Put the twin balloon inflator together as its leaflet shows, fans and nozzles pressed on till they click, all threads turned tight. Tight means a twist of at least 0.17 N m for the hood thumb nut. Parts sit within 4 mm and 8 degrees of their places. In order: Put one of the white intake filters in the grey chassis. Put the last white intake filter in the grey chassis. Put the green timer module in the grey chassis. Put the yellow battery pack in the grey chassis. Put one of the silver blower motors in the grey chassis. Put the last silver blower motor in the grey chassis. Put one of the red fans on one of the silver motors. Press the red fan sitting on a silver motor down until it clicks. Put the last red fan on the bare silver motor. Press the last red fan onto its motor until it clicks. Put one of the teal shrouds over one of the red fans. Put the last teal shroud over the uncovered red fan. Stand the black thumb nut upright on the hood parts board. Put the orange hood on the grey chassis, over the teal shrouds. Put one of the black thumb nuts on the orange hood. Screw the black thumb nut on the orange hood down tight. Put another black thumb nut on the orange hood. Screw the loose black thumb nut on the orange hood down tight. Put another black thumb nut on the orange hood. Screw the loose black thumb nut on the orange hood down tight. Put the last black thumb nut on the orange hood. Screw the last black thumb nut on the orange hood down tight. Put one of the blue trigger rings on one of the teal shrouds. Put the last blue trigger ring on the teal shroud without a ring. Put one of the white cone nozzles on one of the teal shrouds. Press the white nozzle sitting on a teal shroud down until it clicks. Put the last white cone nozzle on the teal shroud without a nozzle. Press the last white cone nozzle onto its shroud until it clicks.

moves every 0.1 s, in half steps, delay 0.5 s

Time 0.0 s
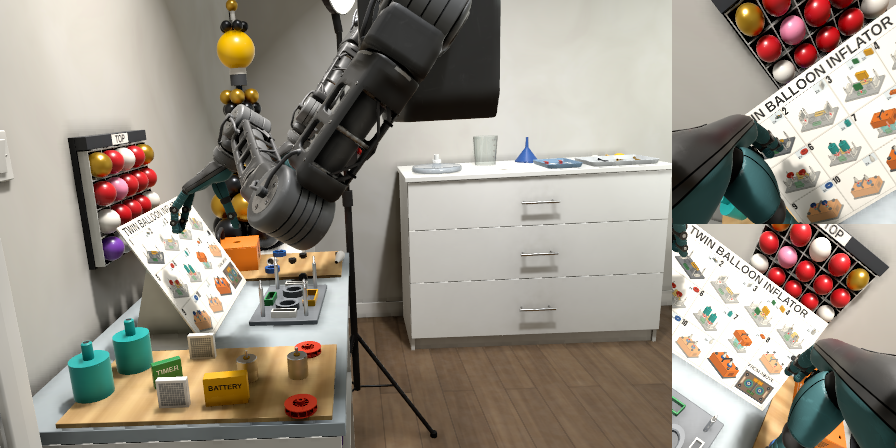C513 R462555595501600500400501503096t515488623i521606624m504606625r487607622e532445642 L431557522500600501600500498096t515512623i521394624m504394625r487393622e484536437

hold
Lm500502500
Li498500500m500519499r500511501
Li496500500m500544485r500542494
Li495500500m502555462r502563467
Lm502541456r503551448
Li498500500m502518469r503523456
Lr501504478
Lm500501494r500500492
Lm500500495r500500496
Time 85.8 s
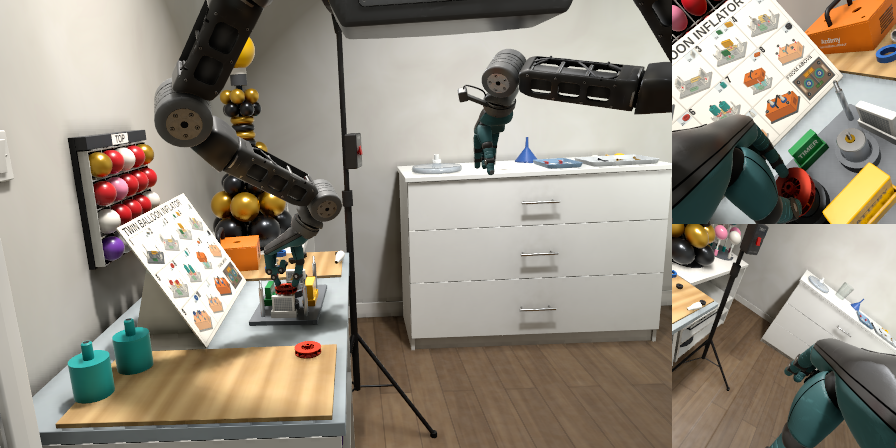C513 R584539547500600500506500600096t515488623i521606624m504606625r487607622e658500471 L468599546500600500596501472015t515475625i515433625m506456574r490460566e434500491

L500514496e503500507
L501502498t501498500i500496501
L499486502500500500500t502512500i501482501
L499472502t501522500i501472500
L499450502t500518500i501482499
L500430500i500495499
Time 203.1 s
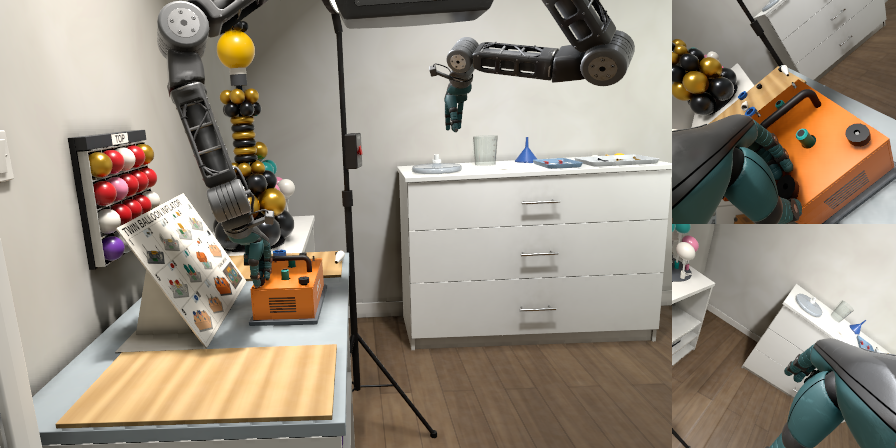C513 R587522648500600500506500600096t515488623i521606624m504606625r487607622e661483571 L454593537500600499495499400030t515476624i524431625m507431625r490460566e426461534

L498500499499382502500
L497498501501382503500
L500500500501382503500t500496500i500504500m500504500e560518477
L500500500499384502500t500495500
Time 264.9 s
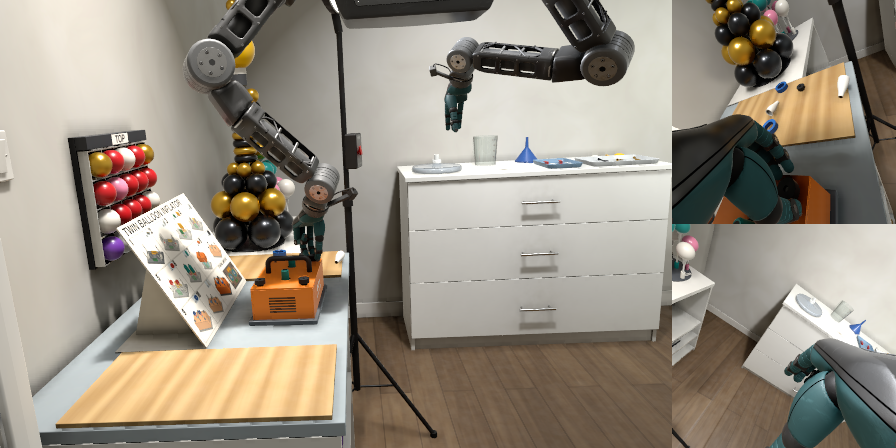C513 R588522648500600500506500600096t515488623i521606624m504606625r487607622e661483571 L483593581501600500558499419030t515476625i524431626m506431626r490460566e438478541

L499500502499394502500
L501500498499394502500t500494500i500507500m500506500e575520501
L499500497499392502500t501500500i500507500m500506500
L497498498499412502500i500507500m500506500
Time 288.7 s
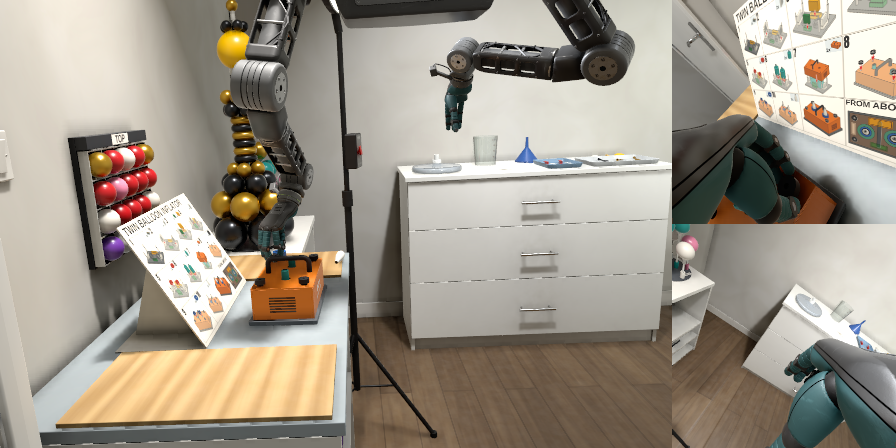C513 R588522648500600500506500600096t515488623i521606624m504606625r487607622e661483571 L457593582500600500541500591022t514473625i524435625m506437625r490460566e465489535

L502500501501608498500t501491498i499503499m500504499r500500499e424458492
L502500501501608498500t501486497i499504498m500506498r500500497
L500500500501606498500t501486496i499507498m499507497
L500500500501606498500t500486497i499507498r500500497e422456519
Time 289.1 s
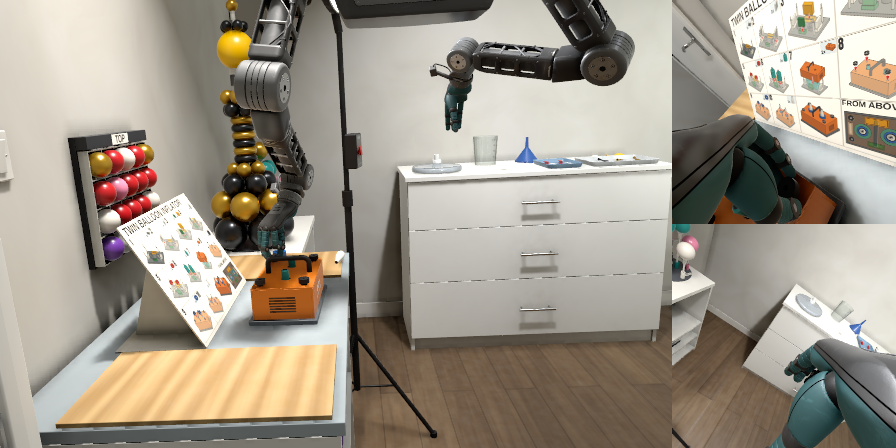C513 R588522648500600500506500600096t515488623i521606624m504606625r487607622e661483571 L457593582500600499562500578021t515475625i524440625m506438625r490460566e464488533

L500498500501606498500t499486496i499507498m499507497r500500497
L500498500501606498500
L500500500501606498500m500507498r500500497
L500500500499608497500e436460549
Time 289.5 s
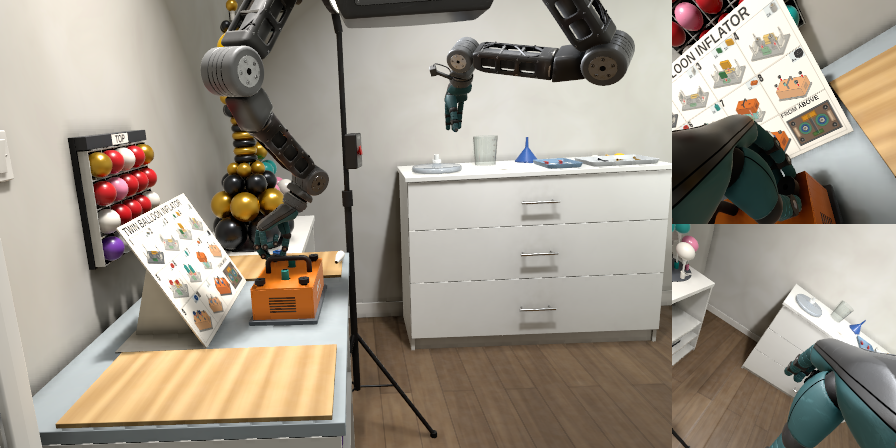C513 R588522648500600500506500600096t515488623i521606624m504606625r487607622e661483571 L457593582500600499600500509017t516472624i523440625m507439625r490459564e449480531

L500500500499608497500t499487496r500499497
L500498500499606497500
L500498500501606498500
L502500501501606498500t499488497r500499499e463476573
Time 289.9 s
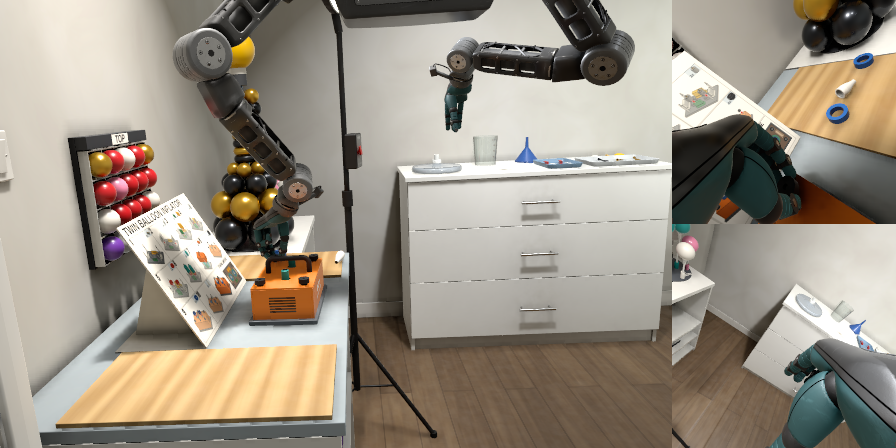C513 R588522648500600500506500600096t515488623i521606624m504606625r487607622e661483571 L458593583500600500577500436016t516471624i524440625m506439625r490459561e433471536

L502500501499606497500
L499500502498600499500
L500500500498592499500
L497500501498562499500
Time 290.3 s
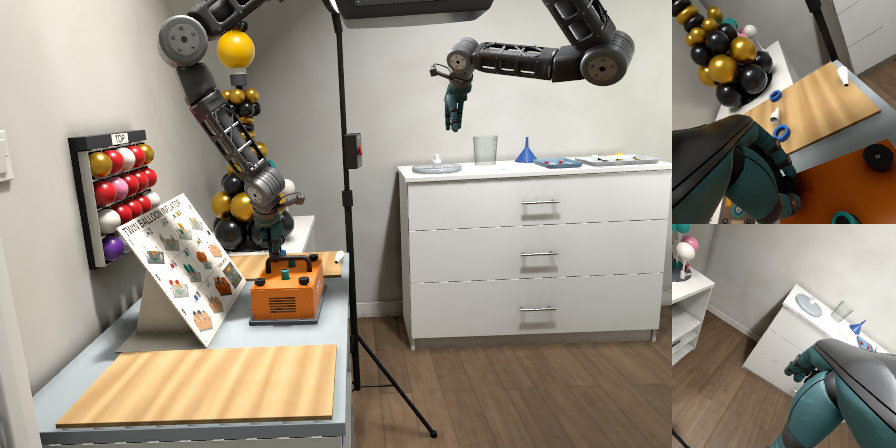C513 R588522648500600500506500600096t515488623i521606624m504606625r487607622e661483571 L458593583500600500507500400016t516471624i524440625m506439626r490459557e421463546

L497500501498526499500
hold
hold
L498500499500500500500
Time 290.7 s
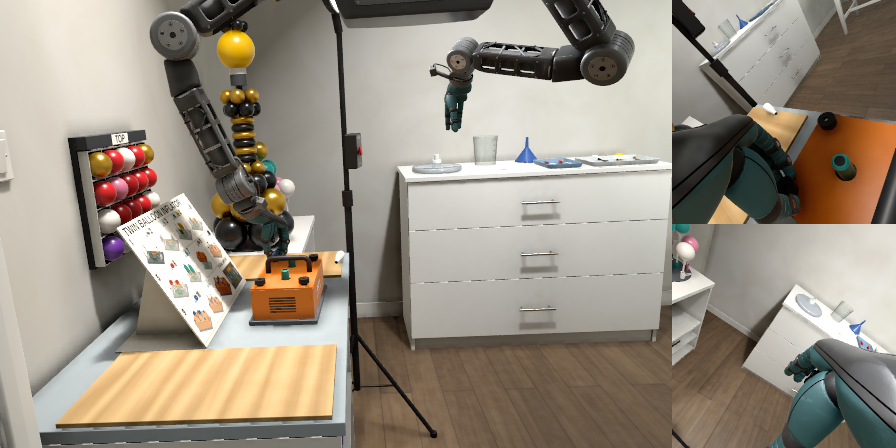C513 R587522648500600500506500600096t515488623i521606624m504606625r487607622e661483571 L459593582500600500435500424016t515471624i524441625m506439626r490458557e415459561

hold
hold
hold
Lr500499499
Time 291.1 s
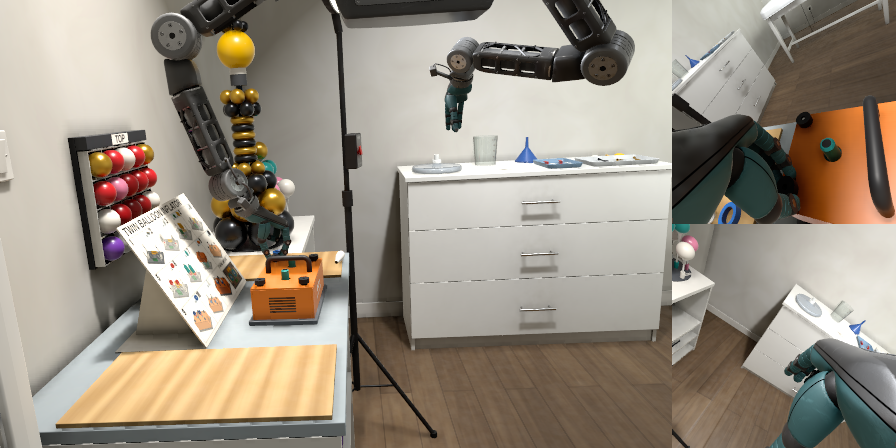C513 R588522648500600500506500600096t515488623i521606624m504606625r487607622e661483571 L459593582500600500416500445016t515471624i524441625m506439626r490458556e414458569

Lt500494499i499503499m500504499
L499500502t500501500i500499500m500499500r500501500
L499500502500496500500t500503500i500498500m500498500r500501501
L501500503t500505500i500496500m500496500
Lt500506500i500492500m500493500r500501503
Lt500502500i500491500m500493499r500501505
Li500495500m500496499r500501505
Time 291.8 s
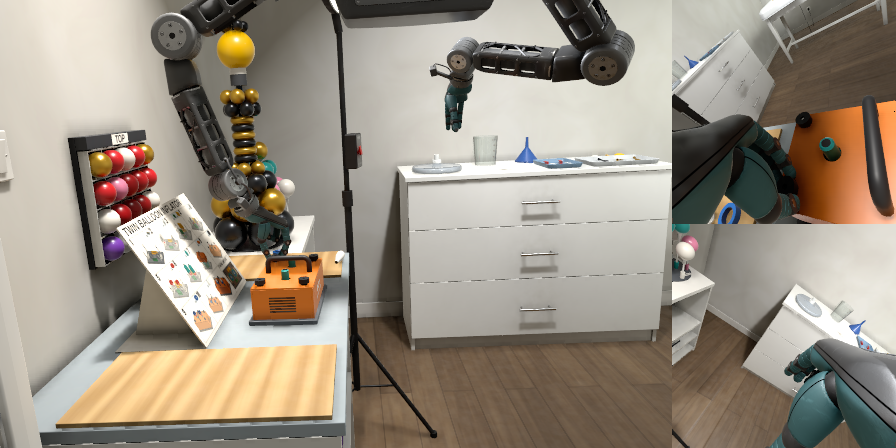C513 R588522648500600500506500600096t515488623i521606624m504606625r487607622e661483571 L459593582500600500416500446017t515471624i524440625m506438626r490457556e414458569

Lm500500499r500501506
L503500502500476500500i500501500
L503500502500440500500r500500503
L501500498500412500500
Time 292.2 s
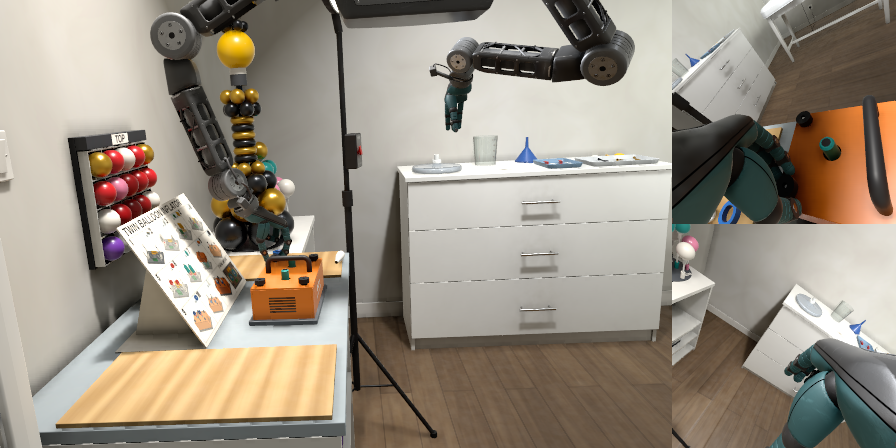C513 R587522648500600500506500600096t515488623i521606624m504606625r487607622e661483571 L458593582500600499417500445029t515476624i524433625m506432626r490459558e414458568

L498500499502398501500r500500501
L496500502501390503500
L497502501501386503500
L496502500501384503500
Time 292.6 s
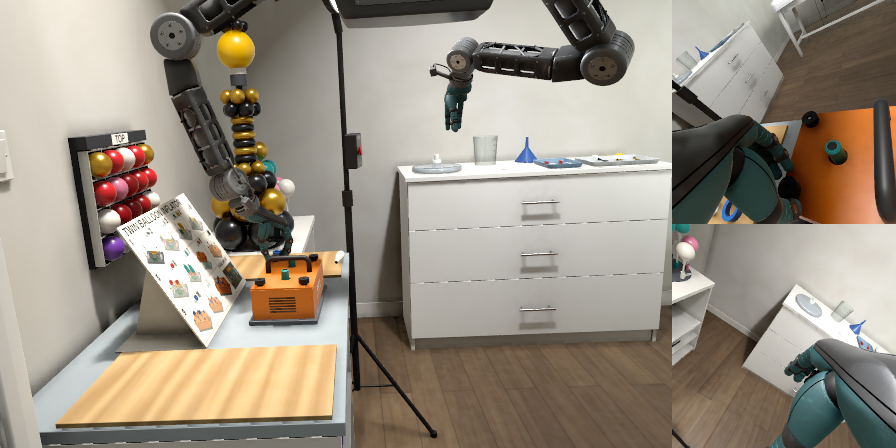C513 R587522648500600500506500600096t515488623i521606624m504606625r487607622e661483571 L459593583500600499424500435030t515476624i524430625m506430625r490460565e414459567

L498500499501382503500e551536442
L498500499501380503500
L498500499499380502500
L500500500499382502500e573546459
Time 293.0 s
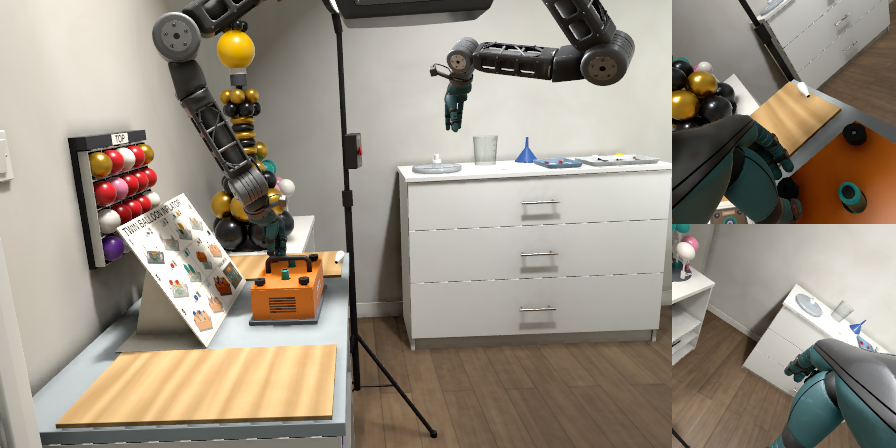C513 R588522648500600500506500600096t515488623i521606624m504606625r487607622e661483571 L458593583501600499490500401030t515476624i524431625m506431625r490460566e418461552

L500500500501382503500
L502500501501382503500e583548477
L501500498499382502500
L499498502499382502500t500495500i500505500m500504500e584546499
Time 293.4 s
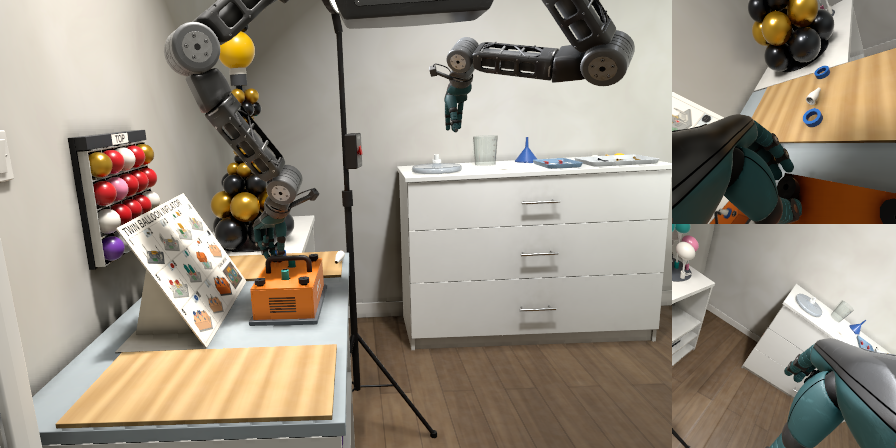C513 R587522648500600500506500600096t515488623i521606624m504606625r487607622e661483571 L457593583501600500569499428030t515476624i524431625m506431625r490460566e429469539

L500500500499382502500
L500500500499382502500t500495500i500505500m500504500e579542514
L501500498499384502500t500501500i500506500m500504500
L501500498499400502500i500505500m500504501
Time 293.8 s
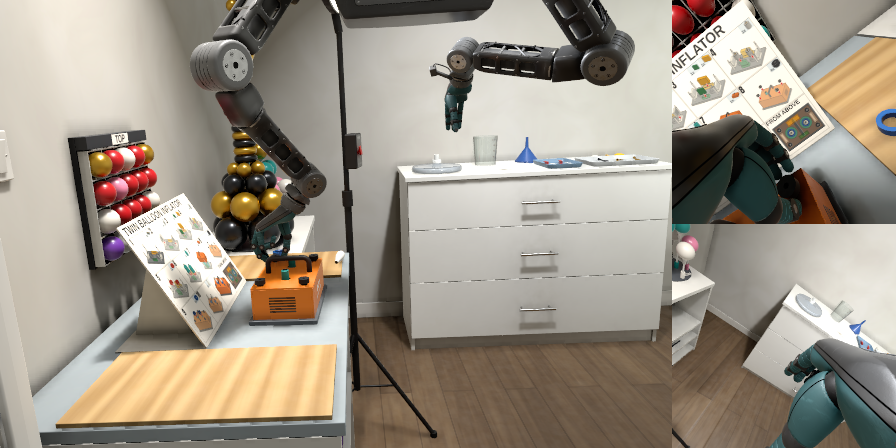C513 R588522648500600500506500600096t515488623i521606624m504606625r487607622e661483571 L457593582501600500600499506030t515476624i524431625m506431625r490460566e445478532

L500500500499476502500i500506500m500504501e512508508
L497500501500558500500i499500500m500505500
L497500501500602500500m500506500e461474473
L501500503500610500500t500497499i499503499m500501499
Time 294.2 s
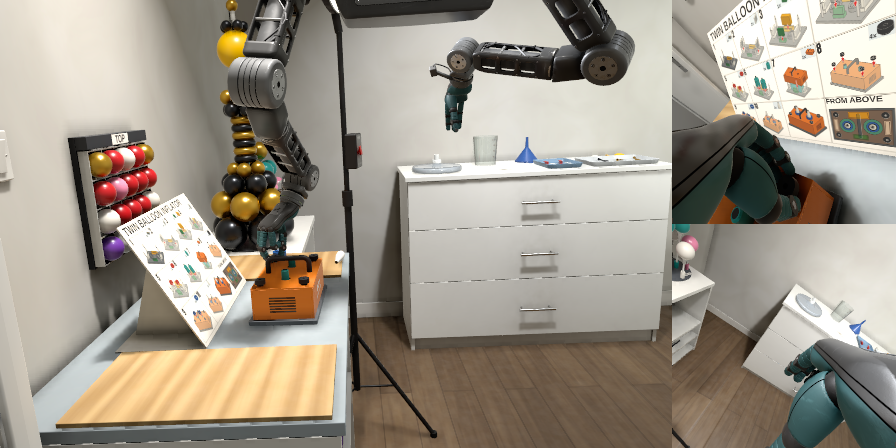C513 R588522648500600500506500600096t515488623i521606624m504606625r487607622e661483571 L457593582501600500559499580022t515472625i524436626m506435625r490460566e462487532

L502500504501608498500t501491498i500506498m500502498r500500499
L498498506501608498500t501487497i499509498m500505497r500500497
L500498504501608498500t501487497m500506497e418456502
L501500503501606498500t501490498i499506499r500500497
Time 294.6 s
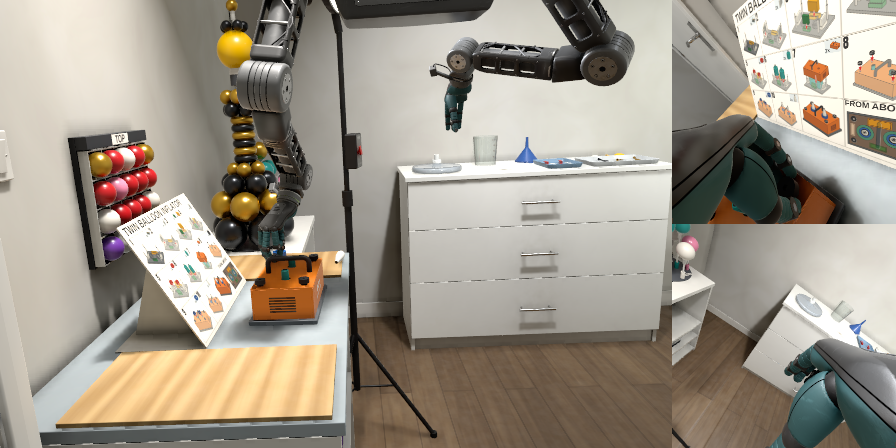C513 R587522648500600500506500600096t515488623i521606624m504606625r487607622e661483571 L457593582500600500559500581020t515475625i524439626m506440626r490460566e466489533

L501500503501606498500i499506498m500506498r500500497e414456523
L503500502501606498500m500505498e411456538
L502500501501606498500r500500497
L503500499499606497500
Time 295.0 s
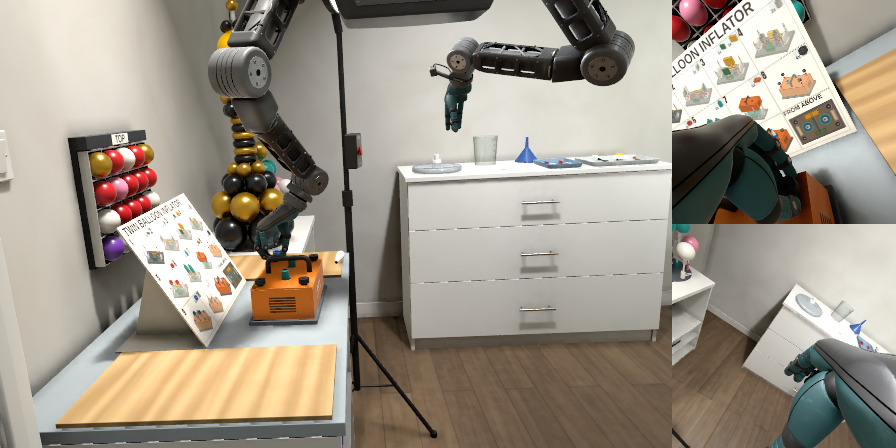C513 R588522648500600500506500600096t515488623i521606624m504606625r487607622e661483571 L457593582500600499599500513017t515473624i524441626m506440625r490460564e455482529

L503498499499606497500r500499497
L503498499499606497500e444464554
L503500499501608498500
L504500500501608498500r500499498
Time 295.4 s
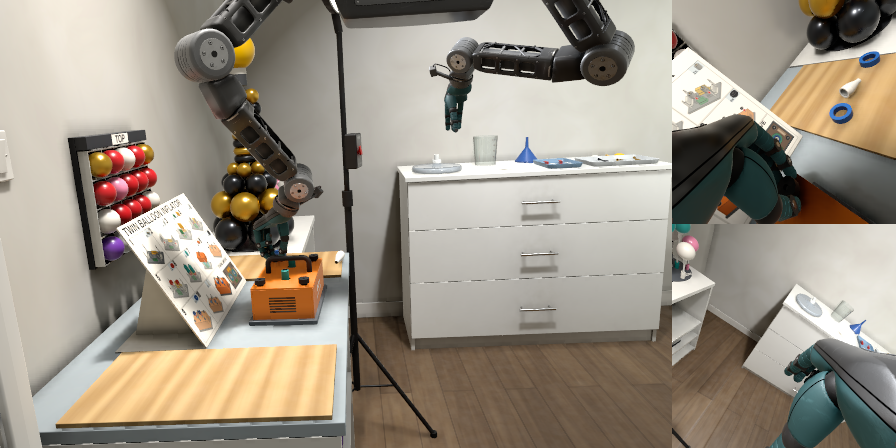C513 R587522648500600500506500600096t515488623i521606624m504606625r487607622e661483571 L457593583500600500579500439017t515473624i524441626m506440625r490460561e436473534

L503498499499604497500
L503498499499602497500
L504500498499598497500
L504500498498592499500
